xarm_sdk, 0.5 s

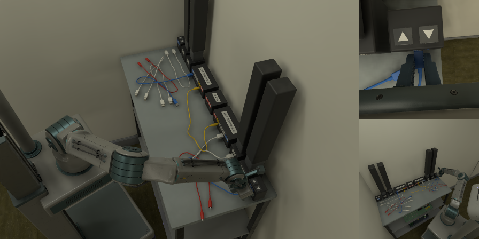R 530 -504 40, 39 -13 -91, -32 -95 0, 14. Base. Camera -2 -788 1168, 37 50 -78, 81 -59 0
arm.set_servo_cartesian([530.3, -504.2, 39.7, 179.8, -24.4, -18.5])
arm.set_gripper_position(106)
base.move(0.0, 0.0, 0.0)

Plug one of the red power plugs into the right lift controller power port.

arm.set_servo_cartesian([531.5, -503.4, 39.0, 180.3, -24.5, -18.7])
arm.set_gripper_position(222)
base.move(-0.2, 0.0, 0.0)
